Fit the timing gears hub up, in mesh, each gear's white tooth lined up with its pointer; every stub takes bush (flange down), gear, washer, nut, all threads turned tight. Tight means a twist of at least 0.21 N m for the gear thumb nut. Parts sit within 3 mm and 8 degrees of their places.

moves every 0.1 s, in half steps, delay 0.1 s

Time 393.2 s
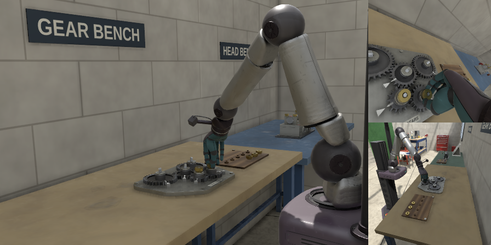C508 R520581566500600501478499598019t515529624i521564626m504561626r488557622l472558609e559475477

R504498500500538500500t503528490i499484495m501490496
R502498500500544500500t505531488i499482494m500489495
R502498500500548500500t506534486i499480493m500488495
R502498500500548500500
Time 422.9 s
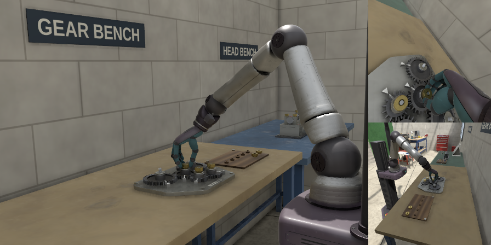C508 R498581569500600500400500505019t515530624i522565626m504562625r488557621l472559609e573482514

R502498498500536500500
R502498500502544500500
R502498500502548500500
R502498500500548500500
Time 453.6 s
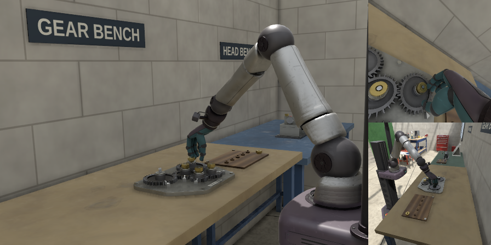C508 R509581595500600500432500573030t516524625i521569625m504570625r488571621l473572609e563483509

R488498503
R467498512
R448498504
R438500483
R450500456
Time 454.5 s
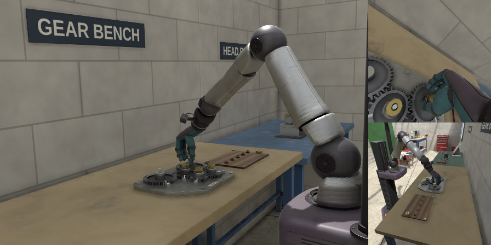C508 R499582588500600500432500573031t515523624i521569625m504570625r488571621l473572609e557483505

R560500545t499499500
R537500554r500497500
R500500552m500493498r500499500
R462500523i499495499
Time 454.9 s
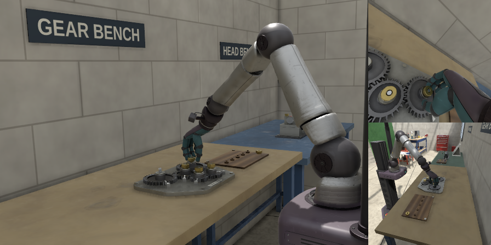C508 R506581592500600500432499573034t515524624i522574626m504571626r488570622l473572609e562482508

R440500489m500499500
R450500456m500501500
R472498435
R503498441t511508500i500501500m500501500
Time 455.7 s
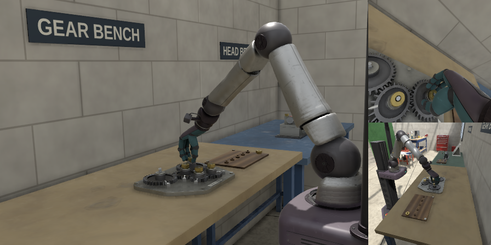C508 R502581588500600501432499573033t516525624i521570625m505575626r488573622l473572609e561481505

R503500524i499497500m499493499
R480500500i499494499m500498500
R475498491
Ri500498500m500501500
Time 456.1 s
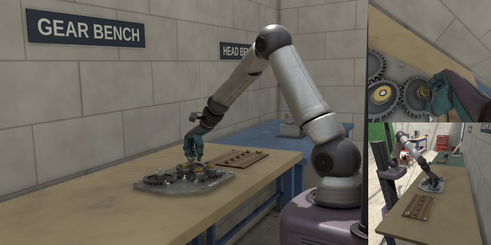C508 R505581593500600500432500573031t515524624i521570625m504569625r488570622l473572609e560483508

Ri500500501
Ri500501500
Ri500501500
Rt500504500i500494500m500495500r500495500l500495500
Ri500495500
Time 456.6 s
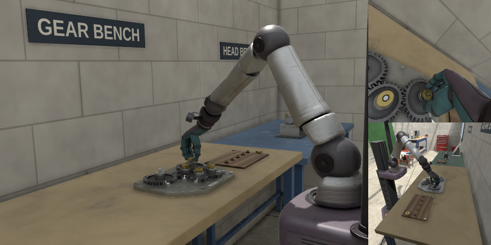C508 R504581592500600500432500573031t515524624i521569625m504570625r488570622l473572609e559483507

Rt500504500i500494500m500495500r500495500l500495500
Rt500499500i500499499m500495500r500495500l500495500
Rm500495500r500495500l500494500
Rm500495500r500495500l500494500
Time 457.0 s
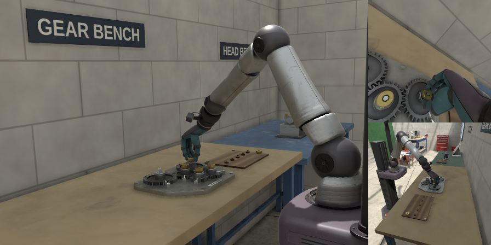C508 R504581592500600500432500573024t515526624i521566626m504563625r488563622l473564610e559483507

Rt500506499i500496499m500499499l500497500
Rt501515496i500491498m501497498
Rt501516496i500491498
Rt502518495i499489497m501495498
Rt502520493i499487496m500494497
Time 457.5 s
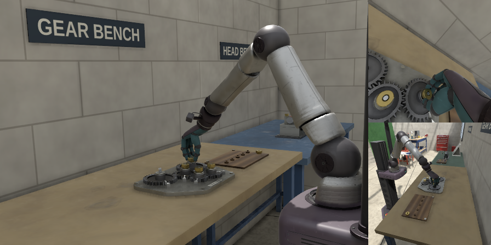C508 R504581592500600500432500573020t515529624i521565625m504562625r488559622l472560610e559483508

R502498500t503522493i499486496m500493497
R502498500500502500500t503522493i499485496r500499500l500499500
R502498500500510500500
R502498500500520500500i499485495
R502498498500532500500
R502500498500540500500
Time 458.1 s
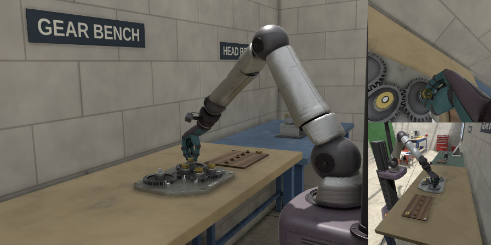C508 R504581592500600500436500576019t515529624i521565626m504561625r488558622l472559610e558483506

R502498498500546500500
R502498498500548500500
R502498498500548500500t504524492i499484495
R502498500502546500500t505527490i499482494m500492497
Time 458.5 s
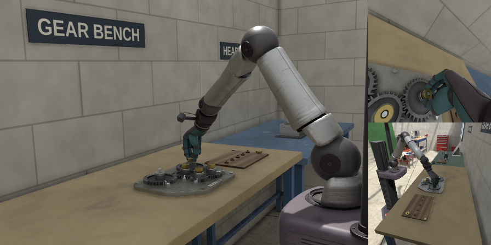C508 R504581592500600500456500590019t514529624i521565625m504561625r488558622l472559609e548485499

R502498500502534500500t505524492i499484495m500493498
Rt506527490i498482494
Rt507530488i498480493m501492497
Rt507532486i498479492m501491496
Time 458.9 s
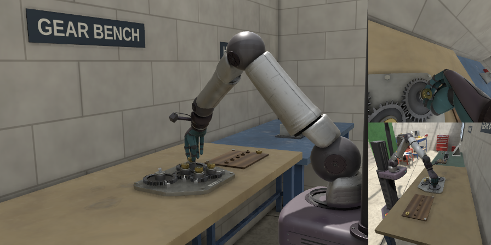C508 R504581592500600501476499597019t513529624i522565626m503561625r488558622l472559609e539488492

hold
Ri499479492
R502498500498508500500t508531487
R500498500498524500500
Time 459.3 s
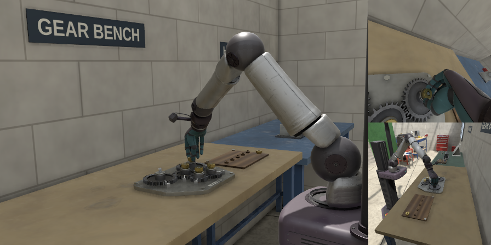C508 R504581592500600501476499597018t513530624i520565626m504561625r488558622l472559609e538489491

R500498500500538500500
R500498500500546500500
R500498500500540500500
R500498500500526500500
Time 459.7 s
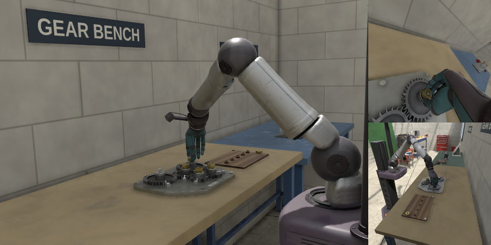C508 R504581592500600500493500600018t513530624i521565626m504561625r488558622l472559609e531493487

hold
hold
Rt511531487
hold
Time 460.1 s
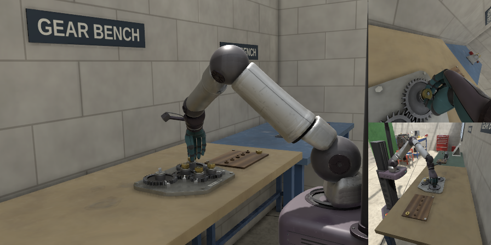C508 R504581592500600500504500600018t512530624i521564626m504562625r488558622l472559609e527497485

R502498502500504500500
R500498502500516500500
R498498502500532500500t512532487
R498498500500542500500
R498498500500546500500
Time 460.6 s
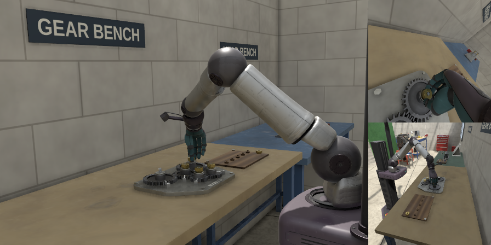C508 R504581592500600500511500599019t512529624i521564625m504562625r488558622l472559609e525499484

R500498500500534500500
hold
hold
hold
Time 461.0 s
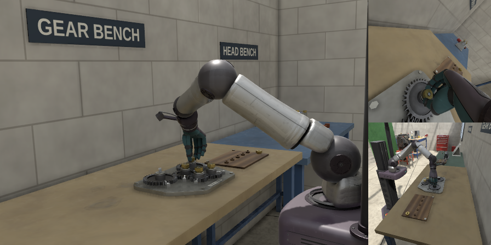C508 R503581592500600500530500595019t514530624i521563625m503563626r488558622l472559609e519506482

hold
R502498502500510500500
R502498502500516500500
R502498502500522500500
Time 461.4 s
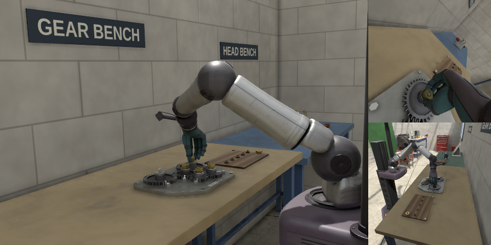C508 R503581592500600500533500595019t514530624i521563625m503563626r488558622l472559609e519506482

R502498502500522500500
R502498502500516500500
R502498502500510500500t512532486m501488495
hold
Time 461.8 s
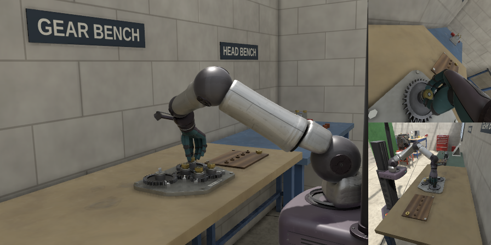C508 R503581592500600500542499591019t513530624i522563625m503564626r488558622l472559609e517510482

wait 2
R504496502t507517495i499490497m500494498
R504492502t500501500i500499500m500499500
R506478501t500498500i500502500m500502500r500502500l500502500
R511464507t501497500i500504500m500504500r500505500l500505500
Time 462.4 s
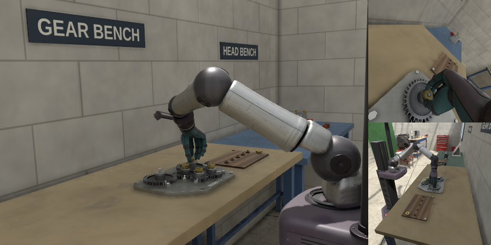C508 R503581592500600500543500590022t512527624i522564626m503564626r488558622l472559610e517510482

R533460522500498500500t502491499i500510499m500510499r500511500l500514500e514484514
R558468543500494500500t502488500i499513500m500512500r500516500l500514501e520478532
R585482566500488500500t501491500i499509500m501509499r500514500l500512500e531474553
R600494579500482502500t501497500l500508499e540468568
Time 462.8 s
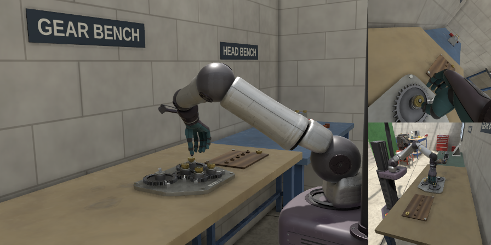C508 R508575597500600501541499591043t514517624i521576625m503576626r488572622l472574610e519507484

R611504585500478502500m500501500
R613508587500478502500
R614508589500476500500
R614508589500478500500
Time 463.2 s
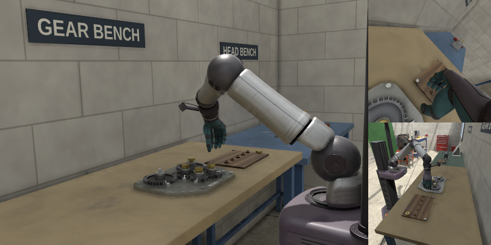C508 R526576611500600500530500595046t515516624i521577625m504578626r488577622l472580609e526502496

R614508589500476500500
R613508587502478500500
R613508587502476500500
R613508587502478500500
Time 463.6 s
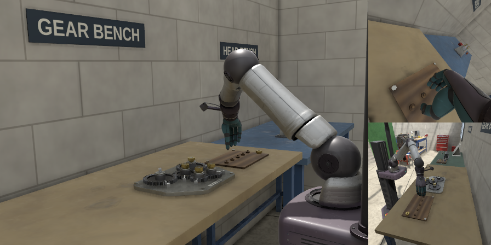C508 R545578626500600500517500599046t515516624i521577625m504578626r488578622l472580609e539498512

R613508587502476500500
R613508587500478502500e595522589
R611508585500478502500
R607510582500480502500
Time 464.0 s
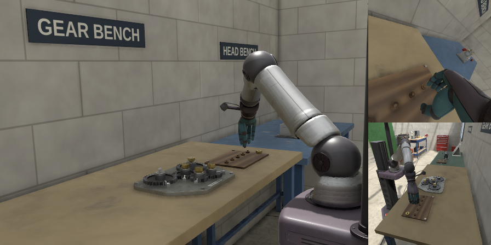C508 R563579641500600500504500600046t515516624i521577625m504578626r488578622l472580609e555499528

R591518570502486500500
R575526555502492500500
R548528534
R526526519
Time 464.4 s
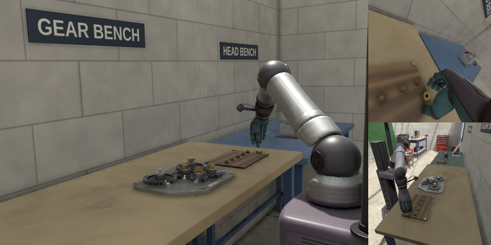C508 R578583653500600500496500600046t515516624i521577625m504578626r488578622l472580609e569506540

R511516507
hold
hold
hold
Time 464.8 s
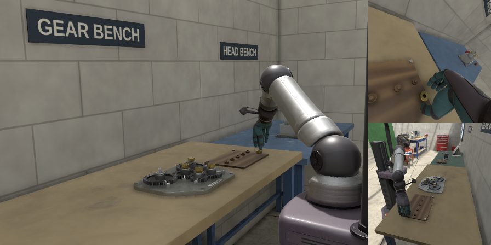C508 R581586654500600500496500600046t515516624i521577625m504578626r488578622l472580609e572509543

hold
hold
hold
R500496496
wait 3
R500512496t500505501i500495500m500494500r500495500l500494500
R498524496
R498530496t500505500i500495500m500494500r500495500l500494500
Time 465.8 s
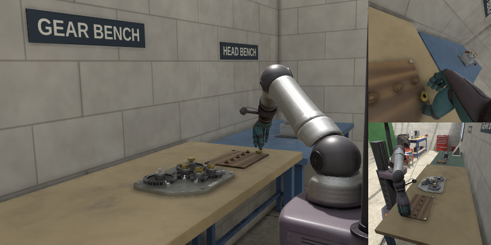C508 R581586654500600500496500600044t515517624i521576625m504576626r488576622l472578609e572509543

R498526498t500505500i500495500m500494500r500495500l500495500
R500516498t500505500i500495500m500494500r500495500l500495500
Rt500504500i500495500m500494500r500495500l500495500
Rt500505500i500495500m500494500r500495500l500495500
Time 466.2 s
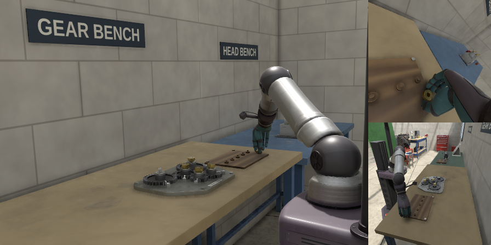C508 R580591654500600500496500600029t515524625i521569625m504568626r488569622l472571609e572511544

Rt500505500i500495500m500494500r500495500l500495500
Rt500501500i500495500m500499500r500495500l501495500
Rt500502499i500499500m501498499r500493500l501494500
Rt500509498i500498499m501497498
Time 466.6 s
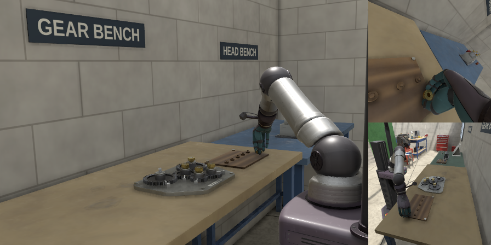C508 R580591654500600500496500600022t515526625i521564626m503563626r488563622l472564609e572511544

Rt501516496i500495498m500495498
Rt501517496i500493498
R500494496m500494498
R498480496t500512497i499494498
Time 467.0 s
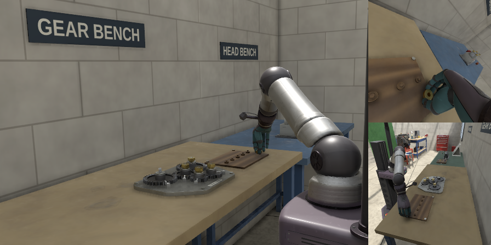C508 R580591654500600500496500600020t516529624i521564625m503563626r488558622l473560609e572511544

R493466491i499493498
R472454471500496500500
R449454448500492500500
R425460427500482500500
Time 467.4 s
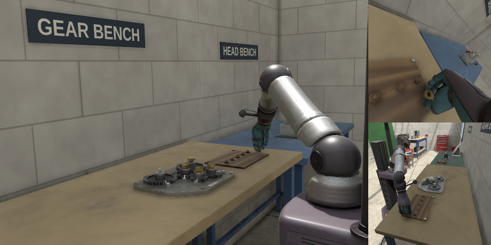C508 R579587653500600500495500600020t516529625i521564625m503564626r488558622l473560609e571508542

R409472412500474500500
R402480405500468500500
R399484401500466500500e488440433
R397484402500466500500e490446435
